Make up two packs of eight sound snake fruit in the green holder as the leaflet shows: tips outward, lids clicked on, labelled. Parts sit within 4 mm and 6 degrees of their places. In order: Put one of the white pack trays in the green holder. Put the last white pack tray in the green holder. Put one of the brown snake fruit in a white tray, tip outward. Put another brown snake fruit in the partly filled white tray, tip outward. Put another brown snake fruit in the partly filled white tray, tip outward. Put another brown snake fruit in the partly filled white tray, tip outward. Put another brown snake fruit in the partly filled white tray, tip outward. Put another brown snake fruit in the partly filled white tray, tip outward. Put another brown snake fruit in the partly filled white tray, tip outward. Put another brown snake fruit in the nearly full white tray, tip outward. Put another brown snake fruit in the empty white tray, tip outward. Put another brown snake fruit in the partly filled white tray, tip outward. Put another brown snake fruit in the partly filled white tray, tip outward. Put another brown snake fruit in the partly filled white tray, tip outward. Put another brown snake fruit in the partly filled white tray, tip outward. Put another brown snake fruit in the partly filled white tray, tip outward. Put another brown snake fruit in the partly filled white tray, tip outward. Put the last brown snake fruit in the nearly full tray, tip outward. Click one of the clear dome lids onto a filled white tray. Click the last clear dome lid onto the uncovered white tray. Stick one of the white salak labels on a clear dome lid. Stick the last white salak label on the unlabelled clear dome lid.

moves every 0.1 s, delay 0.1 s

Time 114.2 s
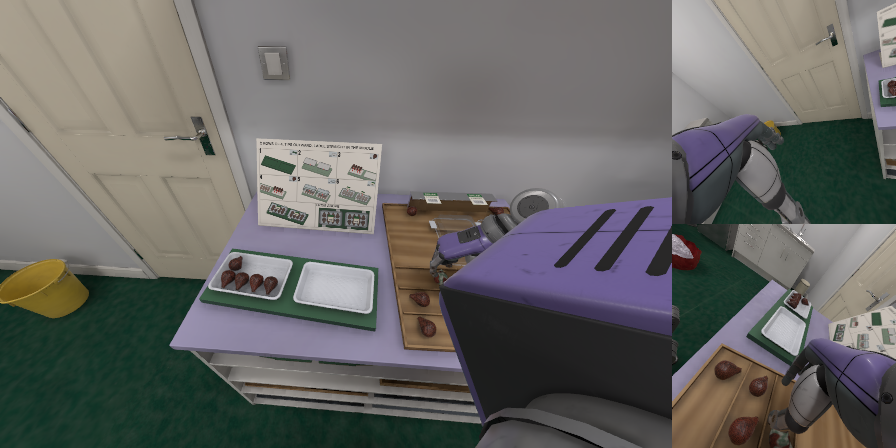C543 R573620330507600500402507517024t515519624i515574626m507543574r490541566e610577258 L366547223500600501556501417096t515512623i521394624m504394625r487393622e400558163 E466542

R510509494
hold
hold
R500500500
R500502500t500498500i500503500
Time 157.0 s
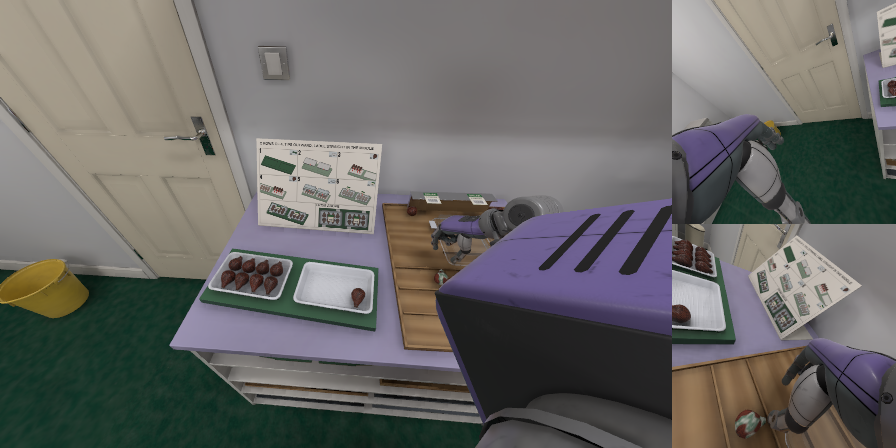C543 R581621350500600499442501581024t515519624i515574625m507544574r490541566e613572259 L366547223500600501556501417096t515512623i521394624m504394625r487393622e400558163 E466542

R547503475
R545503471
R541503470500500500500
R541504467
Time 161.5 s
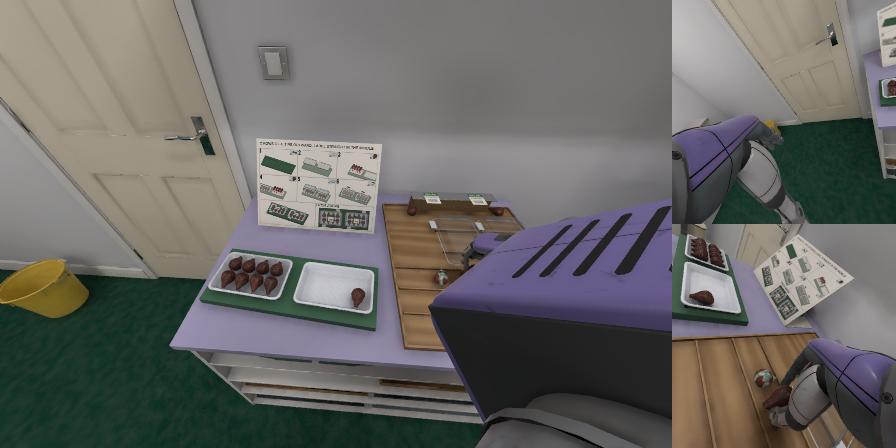C543 R585621338501600499443501582018t515523624i515569625m507545563r490542556e612574248 L366547223500600500556500417096t515512623i521394624m504394625r487393622e400558163 E466542

R447498509
R447499507
R447499504
R447499501
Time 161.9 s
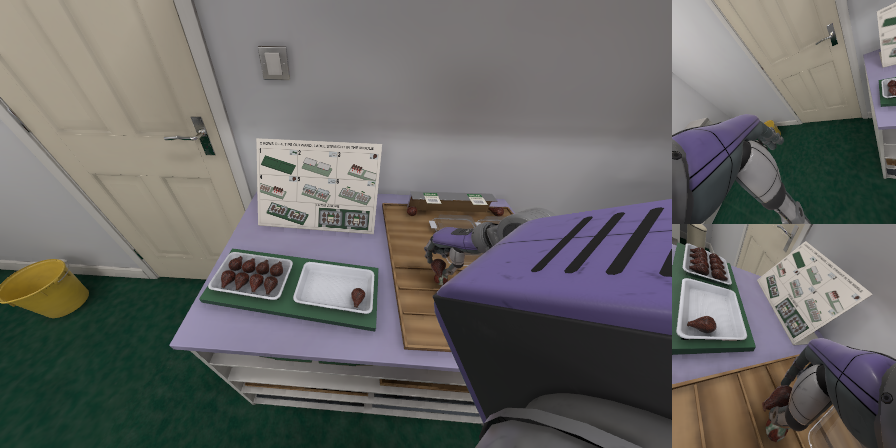C543 R562620341501600499443501582018t515523624i515569625m507545563r490542556e610577257 L366547223500600500556500417096t515512623i521394624m504394625r487393622e400557163 E466542

R448500498
R447500497
R447501494
R449502492
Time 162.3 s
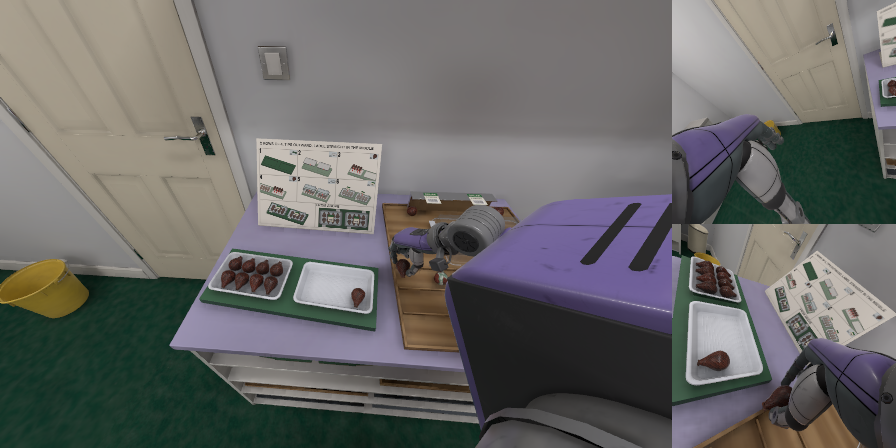C543 R540621340501600499443501582018t515523624i515569625m507545563r490542556e605582268 L366547223500600500556500417096t515512623i521394624m504394625r487393622e400557163 E466542

R448502489
R449502487
R450502485
R453502484
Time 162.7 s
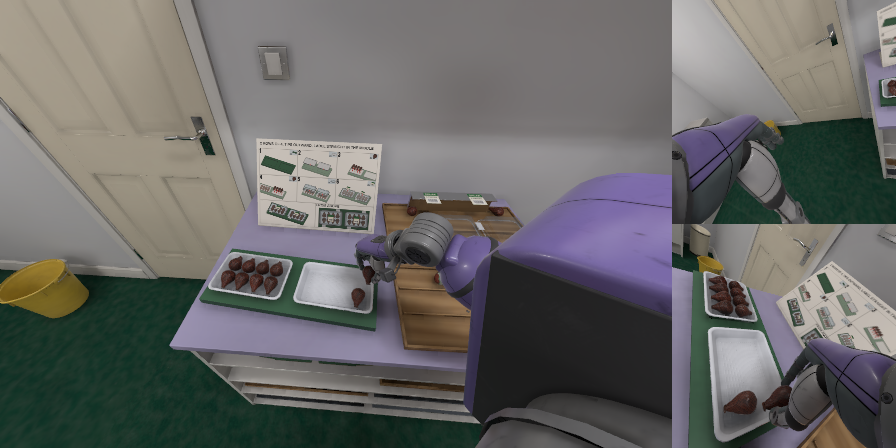C543 R518621335501600499443501582018t515523624i515569625m507545563r490542556e594590278 L366547223500600500556500417096t515512623i521394624m504394625r487393622e400557163 E466542

R464502487500499500500
R476502491
R487501495
hold
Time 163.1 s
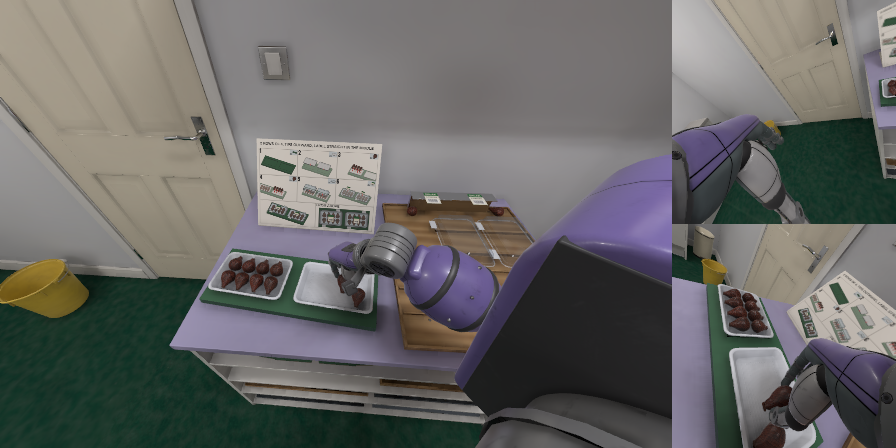C543 R506622331501600500442501582018t515523624i515569625m507545563r490542556e585596281 L366547223500600500556500417096t515512623i521394624m504394625r487393622e400557163 E466542

hold
hold
R500511500
R500521501
R500524501
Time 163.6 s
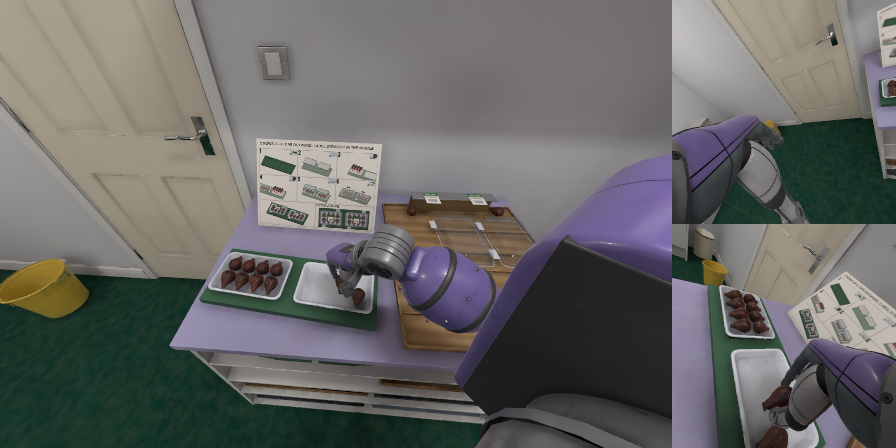C543 R506625331501600499442501582018t515523624i515569625m507545563r490542556e585596279 L366547223500600501556500417096t515512623i521394624m504394625r487393622e400558163 E466542

R500522501499501501500
R500518501
R500513500500500500500
R501510500
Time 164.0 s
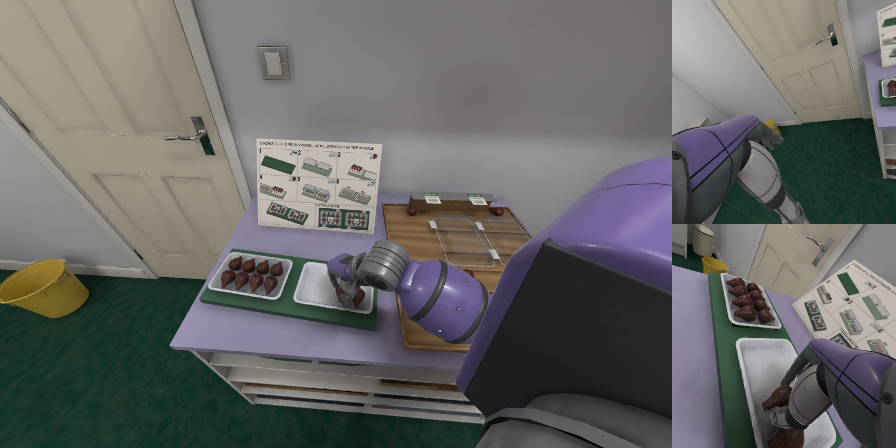C543 R506634332500600498443502582018t515523624i515569625m507545563r490542556e585598276 L366547223500600501556500417096t515512623i521394624m504394625r487393622e400558163 E466542

R500509500
R500506500
hold
hold
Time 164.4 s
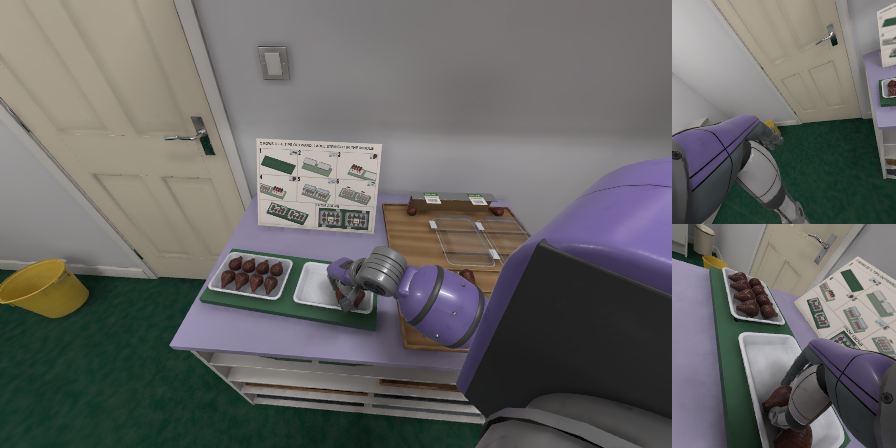C543 R506637332500600499442501582018t515523624i515569625m507545563r490542556e585598276 L366547223500600501556501417096t515512623i521394624m504394625r487393622e400558163 E466542

Rt500509498i501492499
Rt500503500i500497500
Rt500499500i500501500
Rt500498500
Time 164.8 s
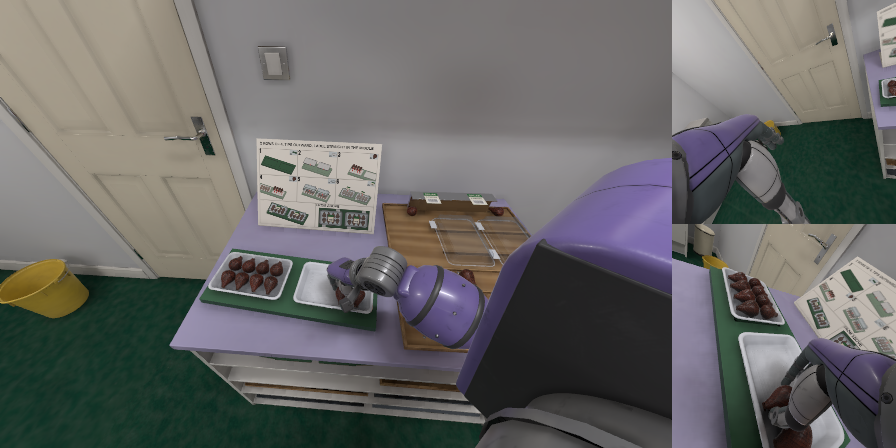C543 R506637332500600499442501582020t515522625i515570625m507545563r490542556e585598276 L366547223500600501556500417096t515512623i521394624m504394625r487393622e400558163 E466542

Rt500498500i500502500
Rt500498500i500502500
Rt500497500i500503500
hold
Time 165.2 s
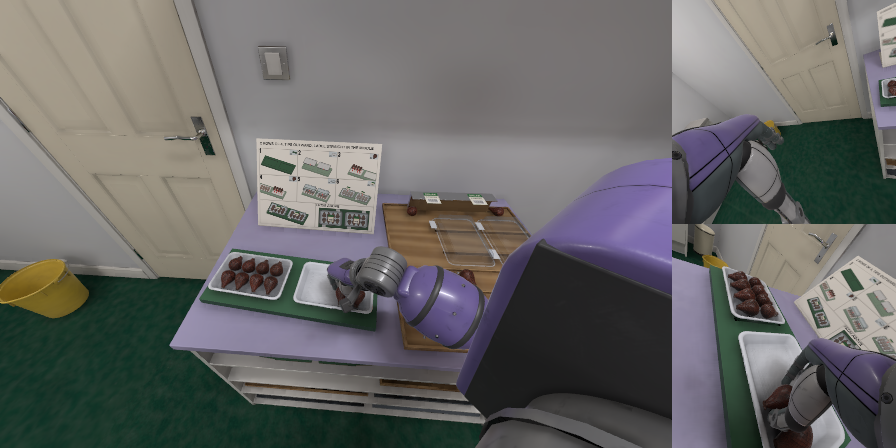C543 R506637332500600499442501582025t515519625i515573625m507545563r490542556e585598275 L366547223500600501556500417096t515512623i521394624m504394625r487393622e400558163 E466542

Rm500499504r500499503
Ri500501500m500500506r500499505
R500499500m500500506r500498506
R500495500m500500506r500499506
R500488500i500501500m500499505r500499505
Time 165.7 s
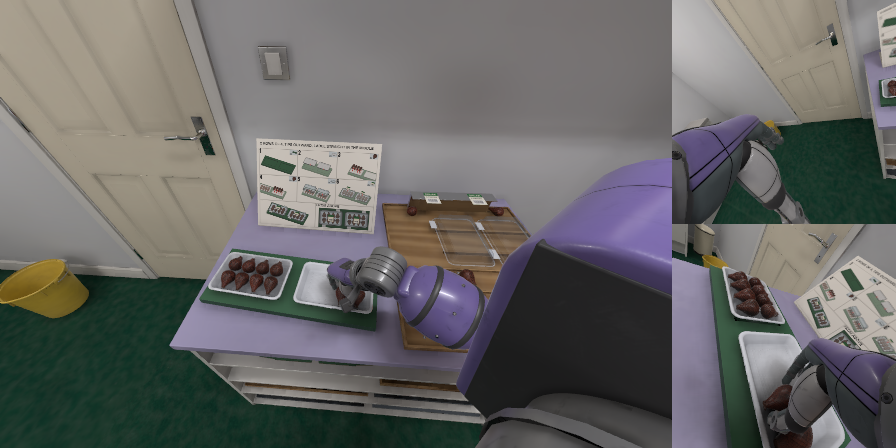C543 R506637332500600499442501582026t515518624i515575625m507544569r490541562e585598276 L366547223500600501556500417096t515512623i521394624m504394625r487393622e400558163 E466542

R500480500
R501474502
R508471512500498500500
R516473523500497500500
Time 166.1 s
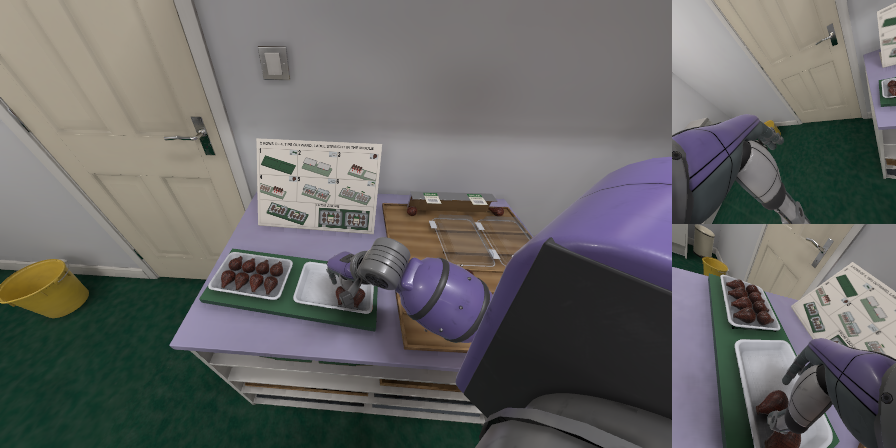C543 R506628332500600499442501582026t515518624i515575625m507543573r490540566e586595280 L366547223500600501556500417096t515512623i521394624m504394625r487393622e400558163 E466542

R525482533500495500500m500500501e516480516
R533492540500493500500
R537497539500493500500
R541497538500493500500
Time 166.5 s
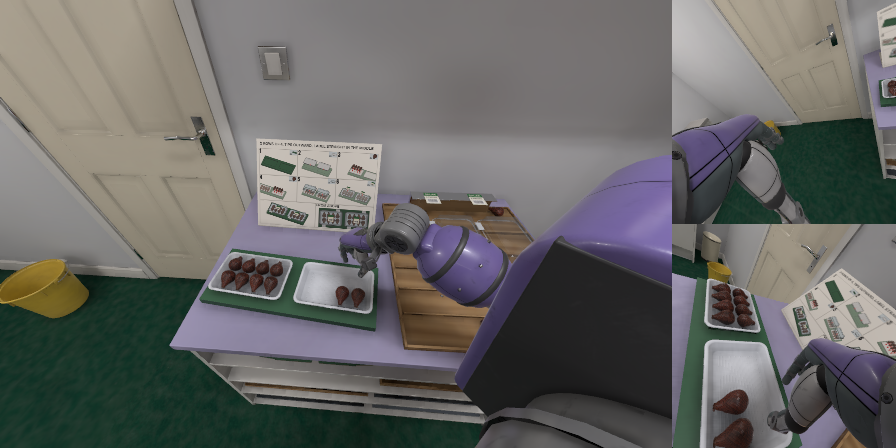C543 R518621347501600499435501576026t515518624i515575625m507543574r490540566e594586286 L366547223500600501556501417096t515512623i521394624m504394625r487393622e400558163 E466542

R545498534500493500500
R548499530500493500500e517480500
R550500523500494500500
R553500517501493500500
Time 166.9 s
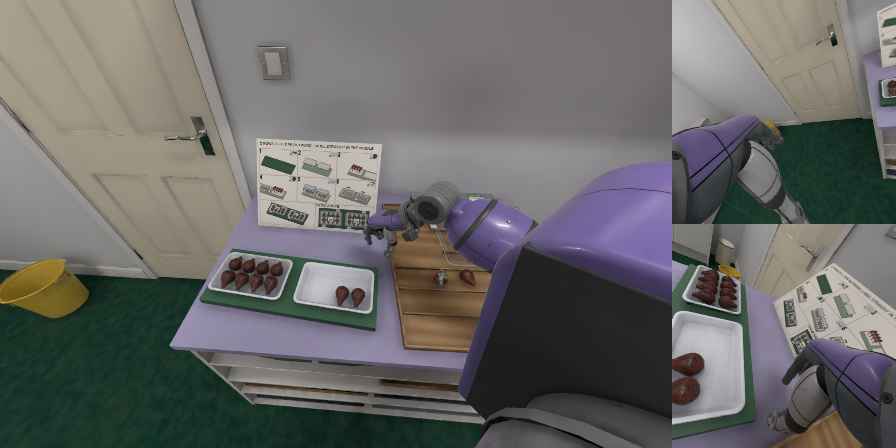C543 R537621360500600499428501569026t515518624i515575625m507543574r490540566e602577287 L366547223500600501556501417096t515512623i521394624m504394625r487393622e400558163 E466542

R553501508501493500500
R554501501500493500500
R555502494500493499500
R554503488500493499500
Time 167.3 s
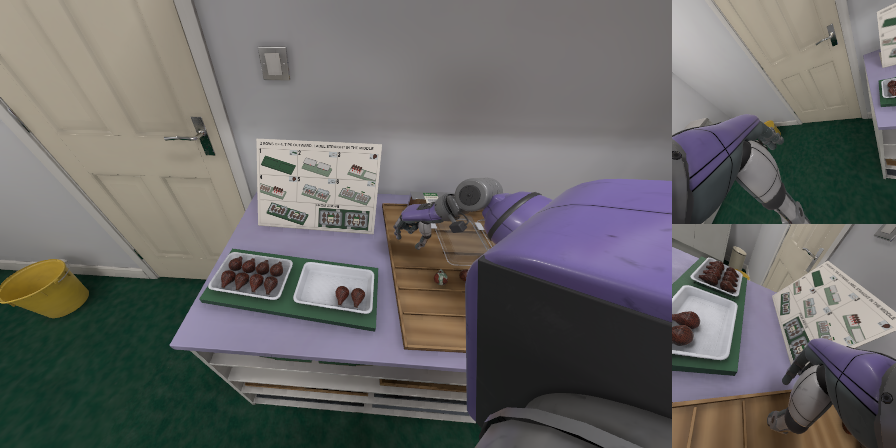C543 R560621363500600500421500562026t515518624i515575625m507543574r490540566e607573280 L366547223500600501556501417096t515512623i521394624m504394625r487393622e400558163 E466542

R552504482500493499500
R550504477500493499500
R547504474499493499500
R544505472499493499500
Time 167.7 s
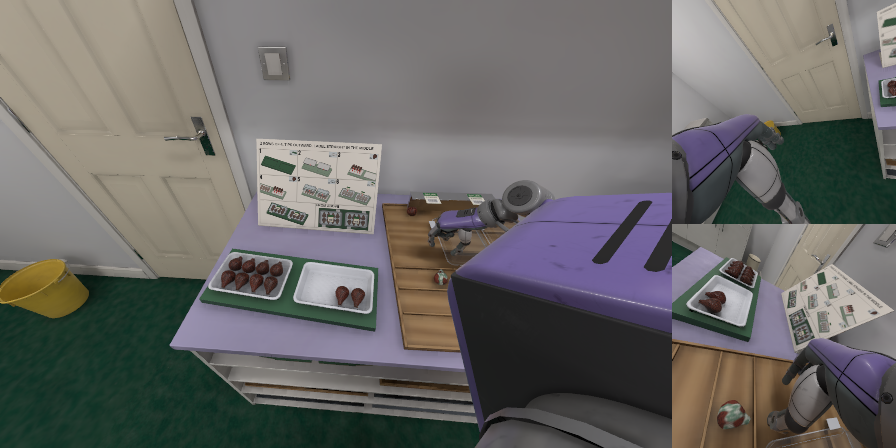C543 R582622355500600500415500553026t515518624i515575625m507543574r490540566e610574270 L366547223500600501556501417096t515512623i521394624m504394625r487393622e400558163 E466542

R534504477499495499500
R523503483499496499500
R512502490
hold
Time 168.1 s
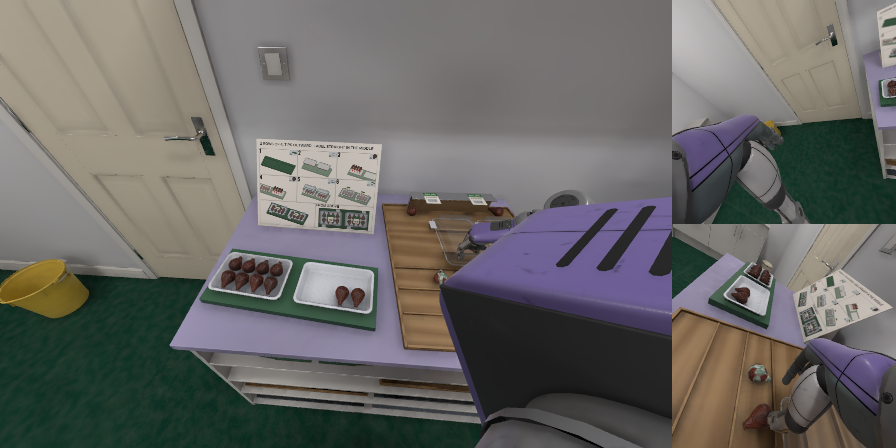C543 R595623346500600500412500547026t515518624i515575625m507543574r490540566e611574265 L366547223500600501556501417096t515512623i521394624m504394625r487393622e400558163 E466542

hold
hold
R500510501t500498500i500502500
R500519501
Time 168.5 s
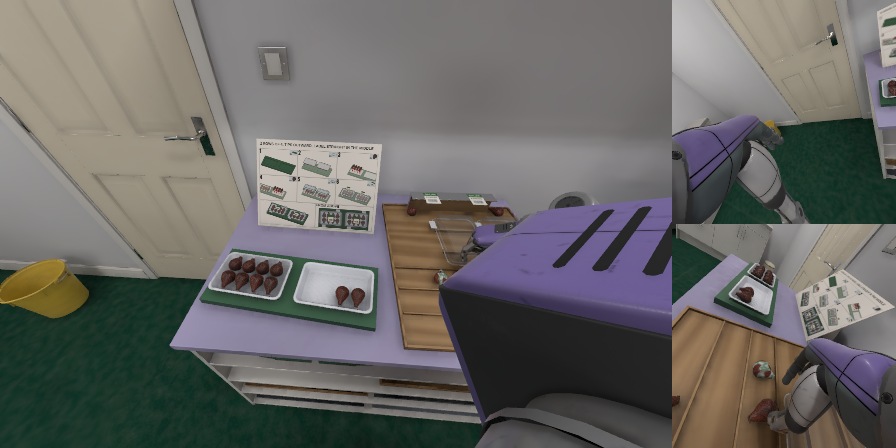C543 R596625345501600500412501547027t515518624i515576625m507543574r490540566e611574265 L366547223500600501556500417096t515512623i521394624m504394625r487393622e400558163 E466542

R500525501
R500524501
R500520501
R500516500
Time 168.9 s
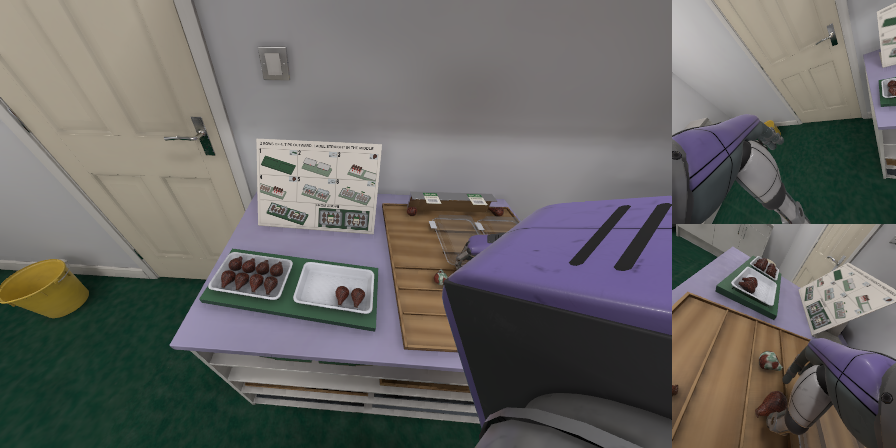C543 R596635346501600499412501547029t515516624i515577625m507543574r490540566e609577266 L366547223500600501556500417096t515512623i521394624m504394625r487393622e400558163 E466542

R499513500
R500511500
R500506500
R500502500
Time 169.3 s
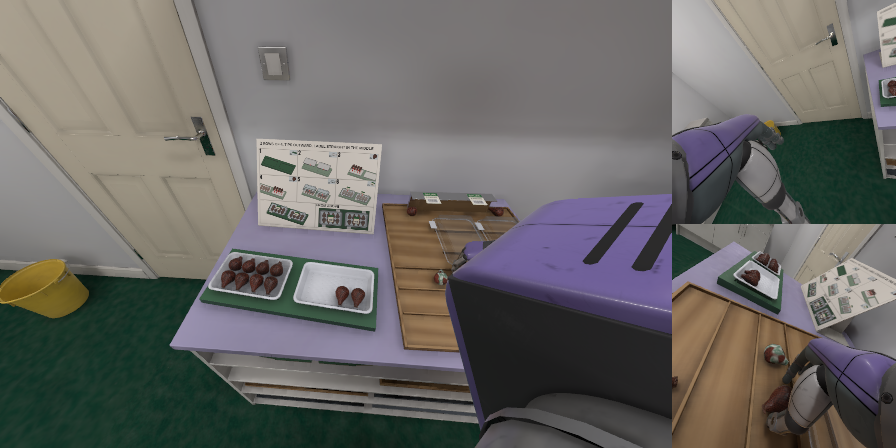C543 R596639346501600499412501547029t515516624i515577625m507543574r490540566e608579267 L366547223500600501556500417096t515512623i521394624m504394625r487393622e400558163 E466542

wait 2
Rt500506500i500495500
hold
Ri500495500
Rt500505500i500495500
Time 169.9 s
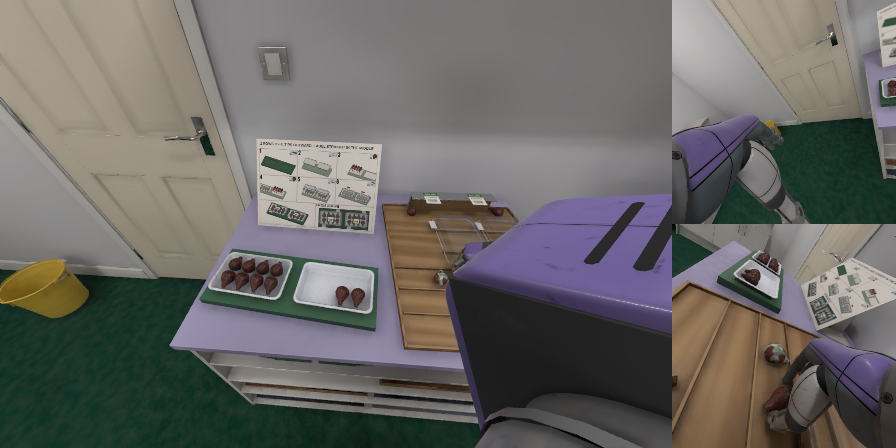C543 R596639346501600500412501547022t515521625i515573625m507543574r490540566e608579267 L366547223500600501556500417096t515512623i521394624m504394625r487393622e400558163 E466542

Rt500499500
Rt500503499i501497499
Rt500507499i501494499m500500498r500501498
Rt501513497i501491498m500500497r500500497
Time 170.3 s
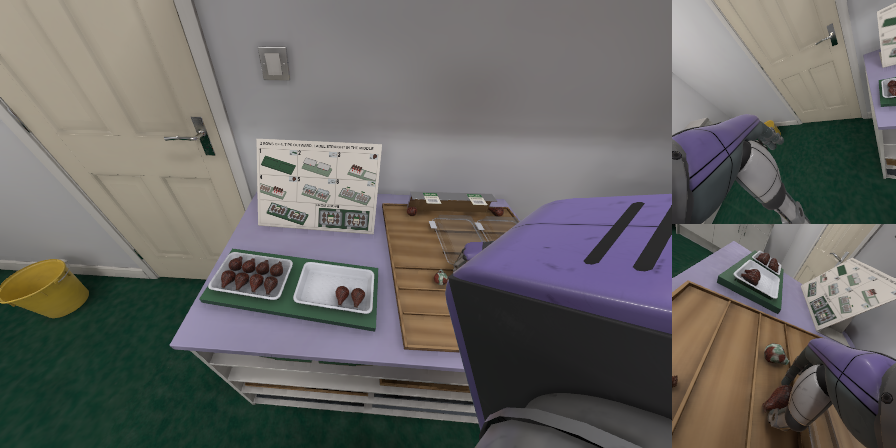C543 R596639346501600500412501547021t515521624i515571625m507543574r490540566e608579267 L366547223500600501556500417096t515512623i521394624m504394625r487393622e400558163 E466542

R500496500m500500497
R500490500t501512498i501489498m500500497r500500497
R500481500t500510498m500500497r500500497
R500472500m500500497
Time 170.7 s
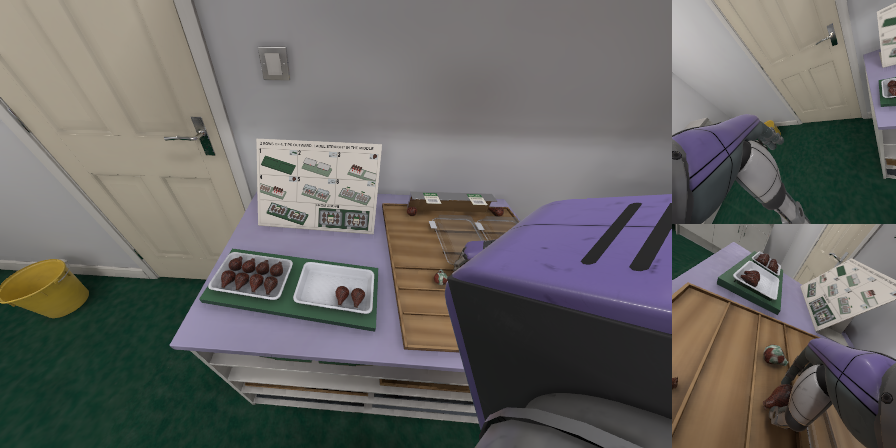C543 R596636346501600500412501547018t516524624i515571625m507543570r490540562e609577266 L366547223500600501556500417096t515512623i521394624m504394625r487393622e400558163 E466542

R493468502m500500497r500500497
R480471506500502501500
R466478510500505501500m500500497r500501497
R456488511500506500500
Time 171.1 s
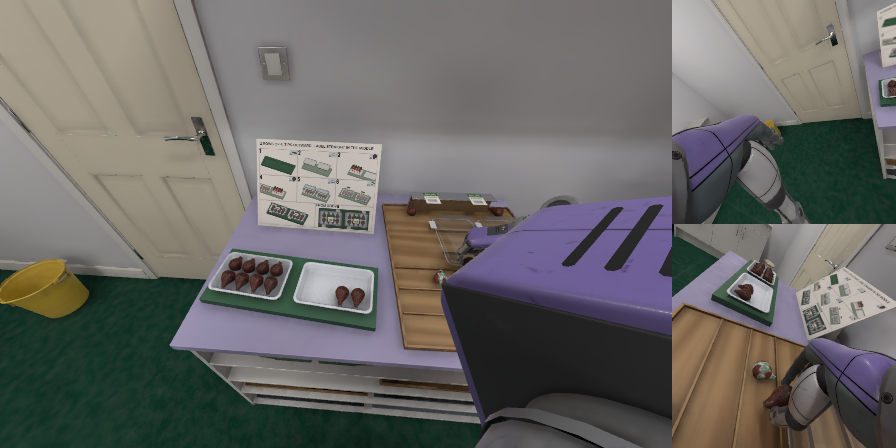C543 R590624348501600500413501549018t515524624i515570625m507543567r490540559e610575266 L366547223500600501556500417096t515512623i521394624m504394625r487393622e400558163 E466542

R449494511500506500500m500500497
R446496509500507500500m500501498r500501499
R445497506500507501500
R446497503501507501500
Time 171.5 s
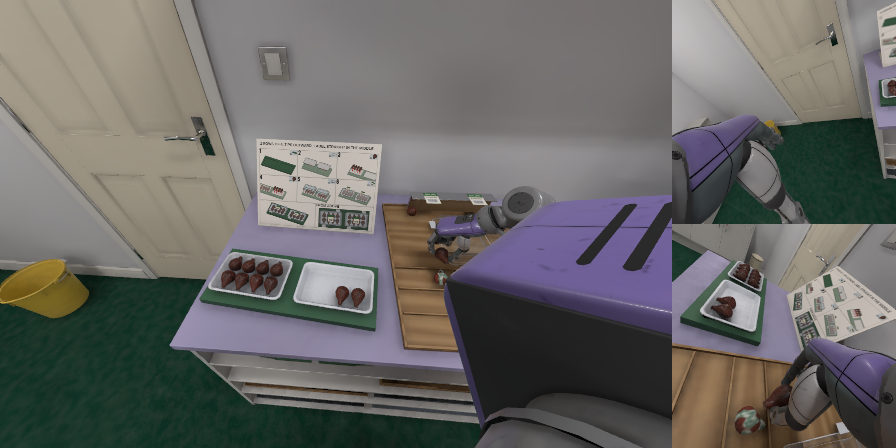C543 R568621352501600499418502557018t515524624i515570625m507544564r490542557e609576271 L366547223500600500556500417096t515512623i521394624m504394625r487393622e400558163 E466542

R447498500501507501500m500501499r499501499
R446499497500507501500
R446499495500507501500
R445499492500507500500
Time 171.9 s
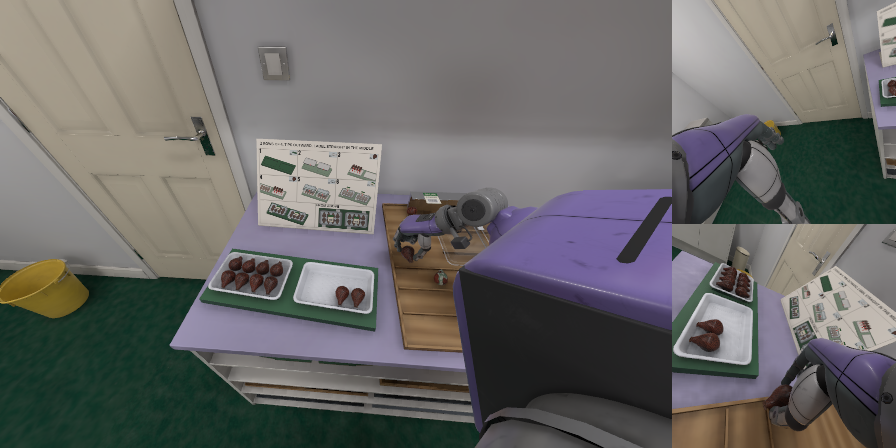C543 R545621352501600499424501565019t515524624i515570625m507545563r489543556e605578278 L366547223500600500556500417096t515512623i521394624m504394625r487393622e400558163 E466542

R447500488500507500500
R447501484501507501500
R450502482500507501500
R450502480500507501500
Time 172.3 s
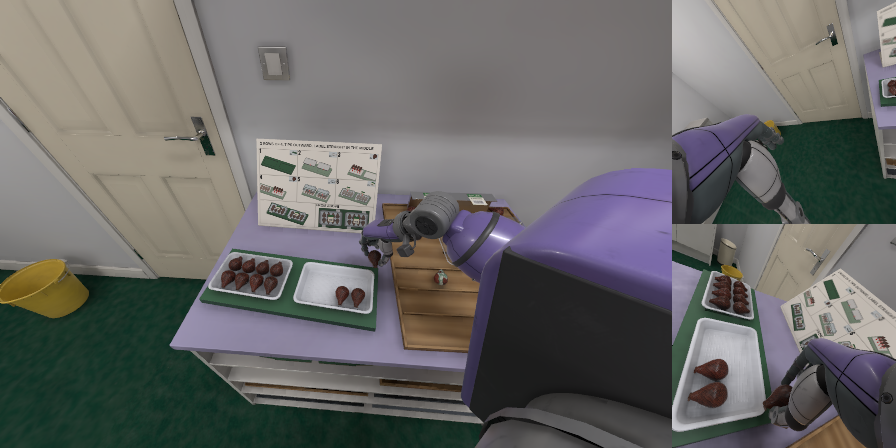C543 R523621346501600500432501573019t515524624i515570625m507545563r489543556e595586284 L366547223500600500556500417096t515512623i521394624m504394625r487393622e400558163 E466542

R451502478500507500500
R453503475500507500500
R460503477500506501500
R471502482500504501500
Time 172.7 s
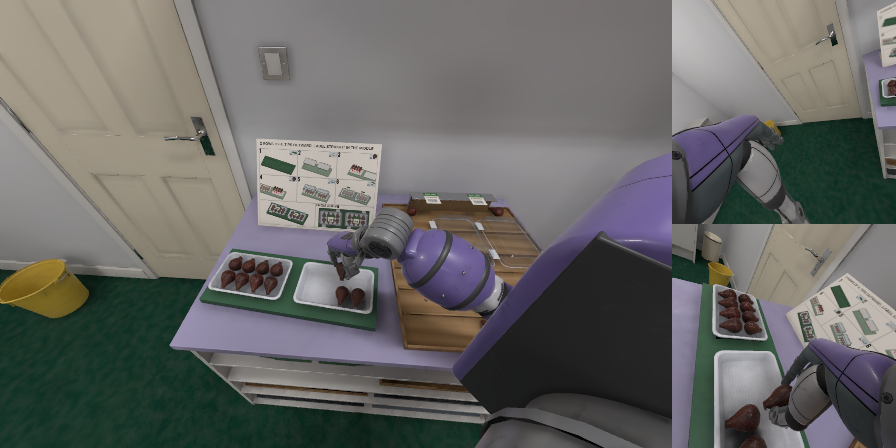C543 R502622337501600499440501580019t515524624i515570625m507545563r489543556e580597286 L366547223500600500556500417096t515512623i521394624m504394625r487393622e400558163 E466542

R482501488
hold
R499500500500500500500
hold
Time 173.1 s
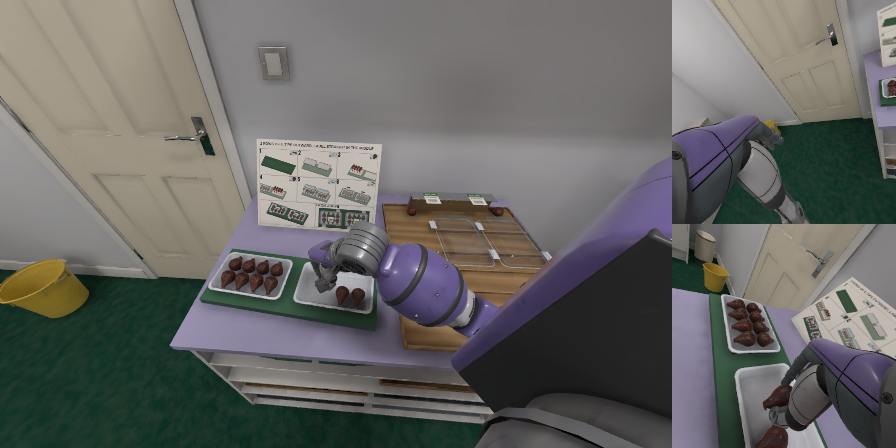C543 R496622333500600500442500581019t515524624i515570625m507545563r489543556e575599286 L366547223500600500556500417096t515512623i521394624m504394625r487393622e400558163 E466542

R500501500
R500506500
R500516500500501500500
R500522500
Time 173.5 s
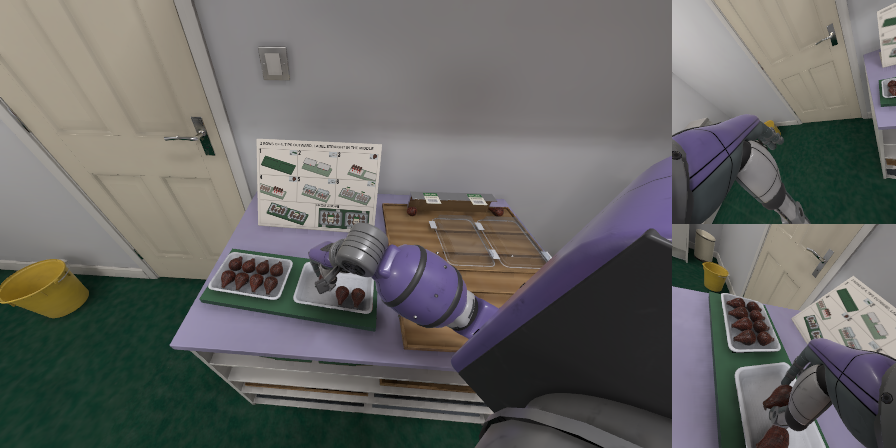C543 R496625333500600499442501582019t515524624i515570625m507545563r489543556e575600284 L366547223500600501556500417096t515512623i521394624m504394625r487393622e400558163 E466542

R501524500499501500500
R501520501
R500515501
R500512500
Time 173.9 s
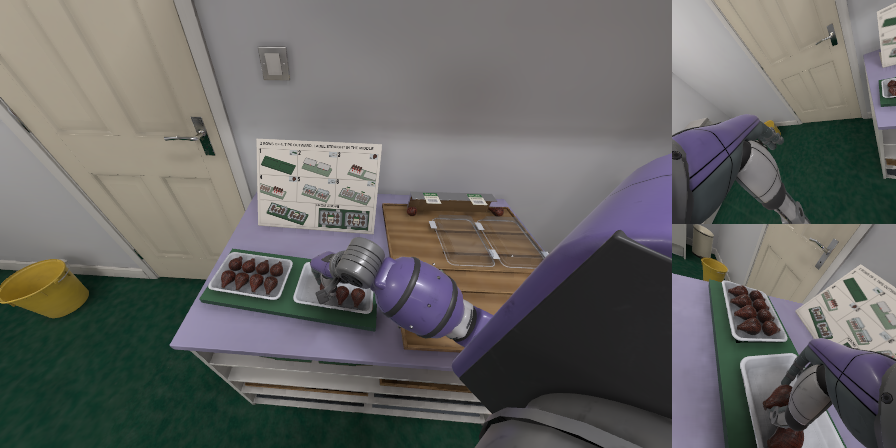C543 R496634333500600498443502582019t515524624i515570625m507545563r489543556e576601281 L366547223500600501556500417096t515512623i521394624m504394625r487393622e400558163 E466542

R500510500
R500508500
hold
hold
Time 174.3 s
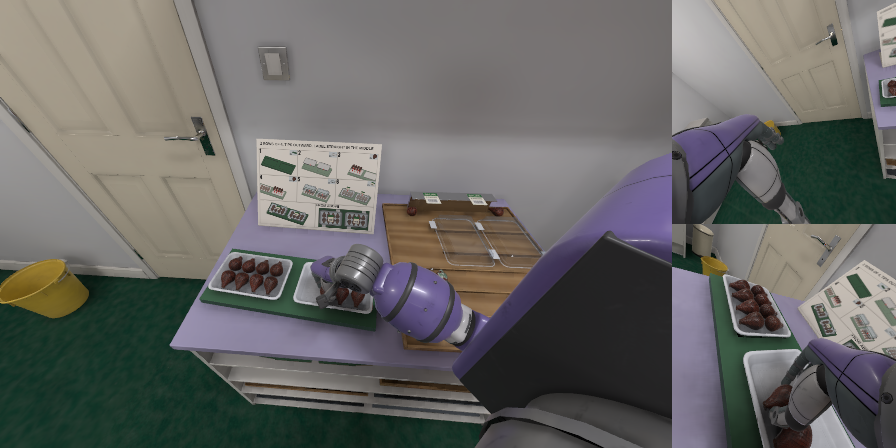C543 R496637334500600499443501582019t515524624i515570625m507545563r489543556e576601280 L366547223500600501556501417096t515512623i521394624m504394625r487393622e400558164 E466542

Rt499508498i501492498
Rt500503500i501497500
Rt500499500i500501500
Rt500499500i500502500
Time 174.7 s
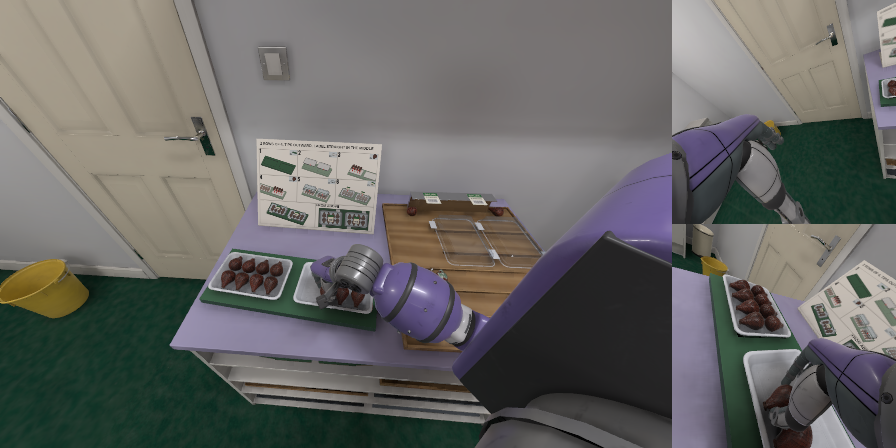C543 R496637333500600499443501582020t515523624i515571625m507545563r489543556e576601280 L366547223500600501556500417096t515512623i521394624m504394625r487393622e400558163 E466542

Rt500498500i500502500
R500501500t500498500i500502500
hold
hold
R500499500t500499500m500499505r500498504
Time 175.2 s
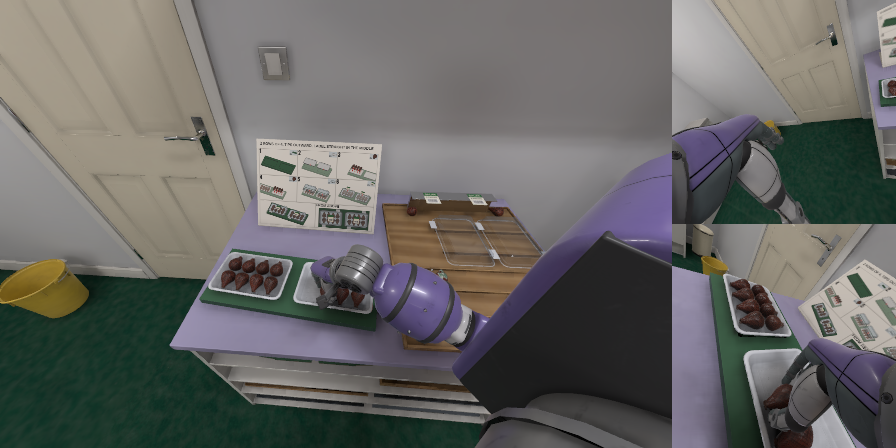C543 R496637333500600499443501582024t515520624i515574625m507545563r489543556e576601280 L366547223500600501556500417096t515512623i521394624m504394625r487393622e400558163 E466542

R500494500t500499500m500498507r500499505
R500487500m500498507r500500506
R500478500i500501500m499500506r501499506
R503472502500501500500m499500505
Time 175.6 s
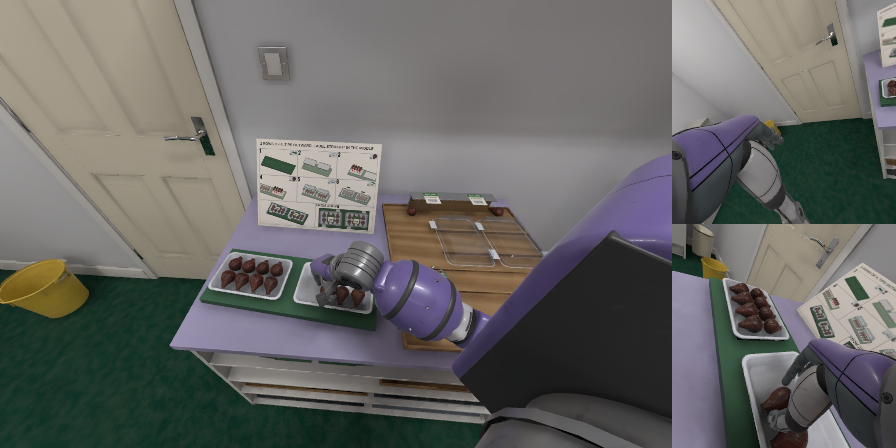C543 R496632333500600499443501582024t515520624i515574625m507543571r490542562e576601282 L366547223500600501556500417096t515512623i521394624m504394625r487393622e400558163 E466542

R513468509500503500500r500499503
R524468516500505500500
R535475522500507500500r500500501
R543482527500508499500
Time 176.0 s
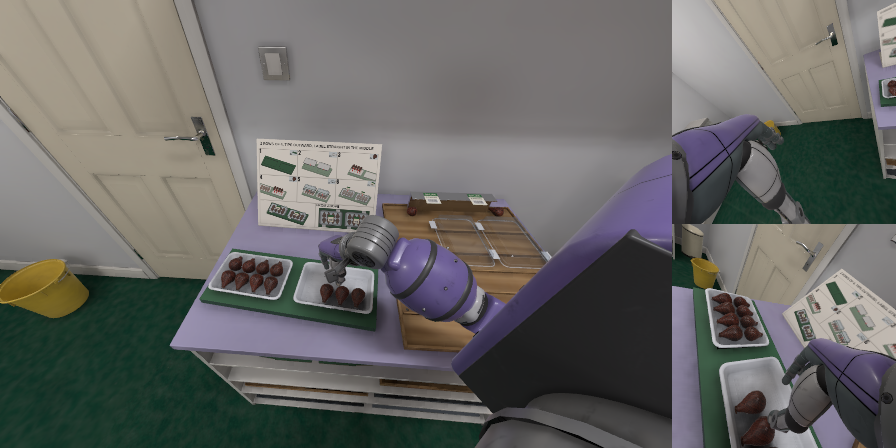C543 R505619339500600499449501586024t515520624i515575625m506543574r490541565e581596286 L366547223500600501556500417096t515512623i521394624m504394625r487393622e400558163 E466542

R547486528500508499500
R550486527500509500500
R551487525500510500500e523487492
R552489523500509499500
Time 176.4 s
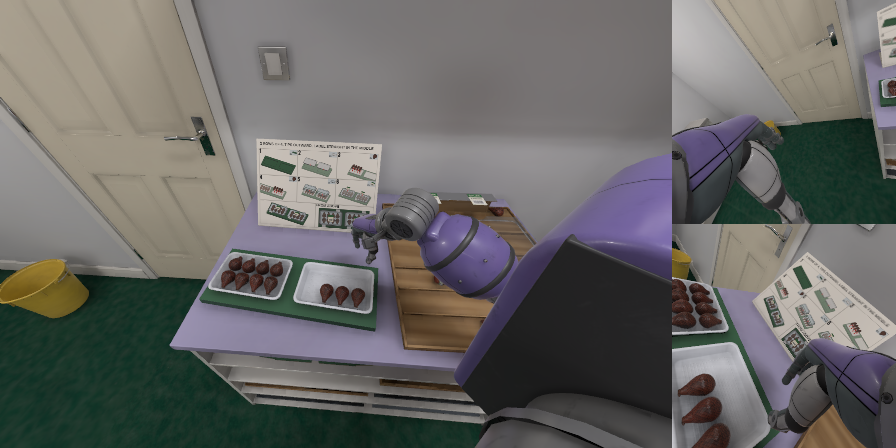C543 R526613350500600499461501592024t515520624i515575625m506543574r490540566e592589284 L366547223500600501556501417096t515512623i521394624m504394625r487393622e400558163 E466542

R552490521500509499500
R552491519500509500500
R555492516500510500500
R556494514501510499500
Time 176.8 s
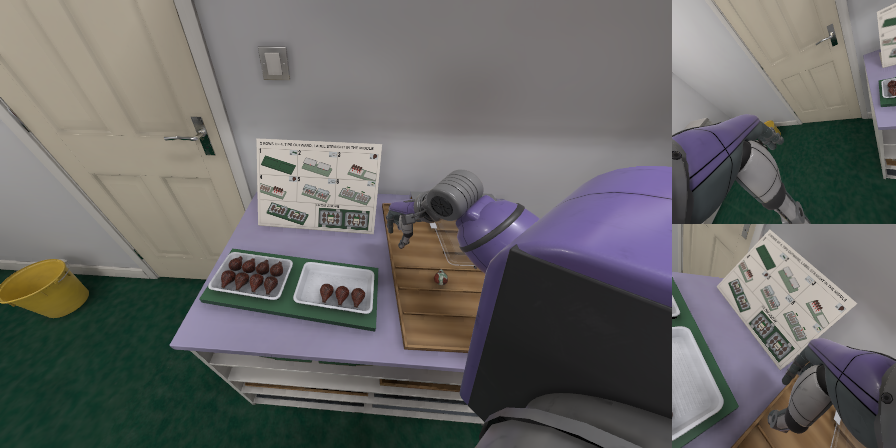C543 R549609358499600499473501596024t515520624i515575625m506543574r490540566e599585279 L366547223500600501556501417096t515512623i521394624m504394625r487393622e400558163 E466542

R555496511501509499500
R556498509500509499500
R556499506500509499500
R556500504500509499500
